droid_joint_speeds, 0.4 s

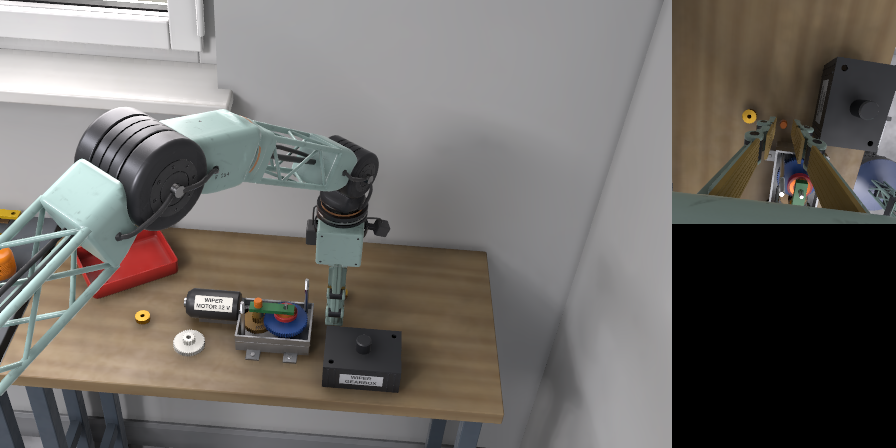R joints 36 63 61 0 56 54, 852 -590 43, 0 0 -100, -100 0 0, 32. Torso joints 143. Camera -290 -601 1237, 76 1 -65, 6 -100 5

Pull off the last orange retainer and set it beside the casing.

[-0.04, -0.26, 0.14, 0.00, 0.10, -0.13, 0.82, 0.000]
